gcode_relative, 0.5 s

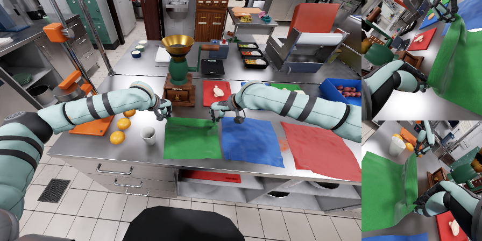R 509 -96 968, -1 0 -100, 55 84 0, 0, tips 12 30 105, 20 40 105, 4 42 107. L 508 113 967, 0 0 -100, -88 48 0, 0, tips 12 -39 104, 23 -42 105, 3 -35 104. Base. Head 6 46. Camera 110 8 1424, 64 7 -77, 10 -100 -1

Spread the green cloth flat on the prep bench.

T1 G91 G1 X41.5 Y1.0 Z-41.6 A0.1 B-0.4 C0.9 S0.0
T2 G91 G1 X41.4 Y1.0 Z-41.7 A-0.3 B0.2 C-1.1 S0.0
